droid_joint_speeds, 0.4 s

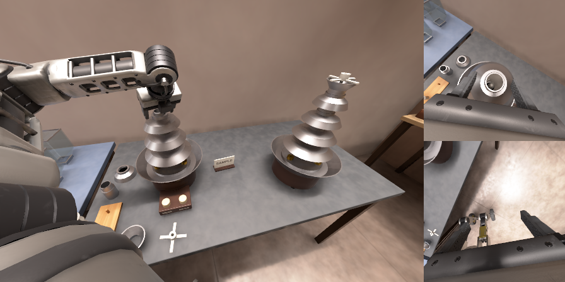R joints 128 66 -111 109 -71 98 -138, 387 -309 362, 0 0 -100, 0 -100 0, 110. L joints 122 75 -110 122 -116 108 104, 400 434 354, 26 58 -77, 91 -41 1, 75. Torso joints 407. Base. Head 31 38. Camera 114 45 573, 67 41 -61, 52 -85 0

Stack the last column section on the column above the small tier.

[0.00, 0.00, 0.00, 0.00, 0.00, 0.00, 0.00, 0.00, 0.08, -0.03, 0.09, -0.06, 0.09, 0.10, -0.09, 0.32, 0.000, 0.000, 0.000, 0.000, 0.00, 0.00]
